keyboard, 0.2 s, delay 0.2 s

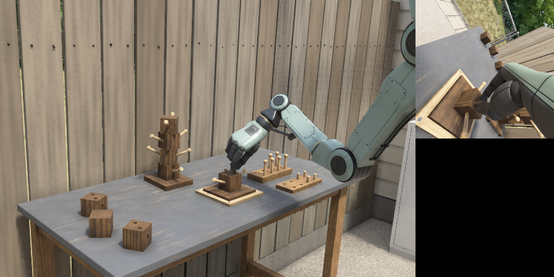R 116 463 1479, -33 91 26, -71 -6 -70, 0, tips 20 43 149, 22 67 150, 8 53 78, -14 51 70. Camera 569, 1 24 97, 100 -4 0

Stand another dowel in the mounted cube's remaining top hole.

> f1
